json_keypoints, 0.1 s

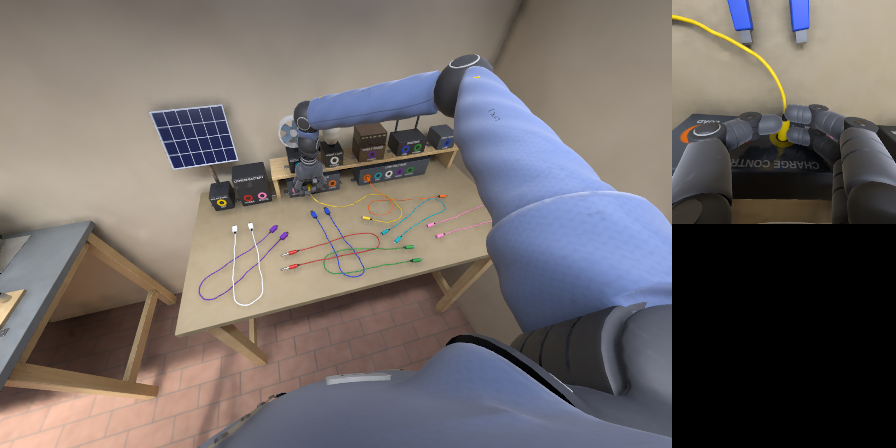R 903 -108 894, 16 4 -99, -3 100 4, 3, tips 0 -14 159, 15 10 159, -15 14 161. Base. Head -15 49. Camera 130 -25 1563, 63 -17 -76, -26 -97 0
{"arm": {"points": [883.6, -113.2, 1012.4, 903.0, -119.9, 893.6, 902.2, -96.8, 894.4], "thumb": [0.0, -13.6, 159.3], "index": [15.2, 9.9, 159.5], "middle": [-15.2, 14.2, 161.1]}, "base": [0.0, 0.0, 0.000], "head": [-0.260, 0.856]}

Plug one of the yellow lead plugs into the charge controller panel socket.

{"arm": {"points": [888.0, -113.2, 1012.5, 907.7, -118.3, 893.8, 907.0, -97.9, 894.5], "thumb": [0.0, -11.6, 154.3], "index": [15.2, 12.9, 157.5], "middle": [-15.2, 13.2, 157.0]}, "base": [0.1, 0.0, 0.000]}
